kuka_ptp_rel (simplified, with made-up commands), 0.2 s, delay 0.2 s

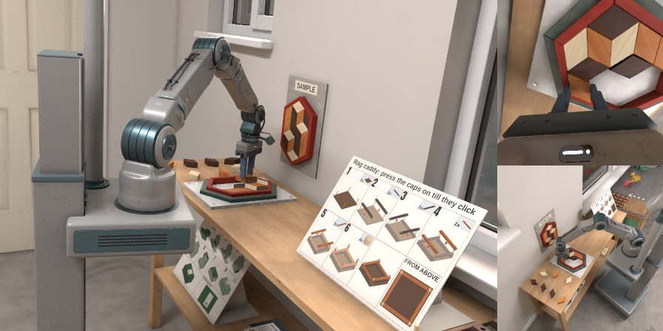R joints -53 50 -7 83 10 47 89, 454 454 54, -1 2 -100, -73 -68 -1, 38. Torso joints 482. Base. Camera -51 -1260 585, 28 92 -27, 96 -26 9

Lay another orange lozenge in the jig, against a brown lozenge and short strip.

PTP_REL {A1 0.10, A2 0.26, A3 0.06, A4 -0.15, A5 0.03, A6 0.00, A7 -0.09}
GRIP(53.1)
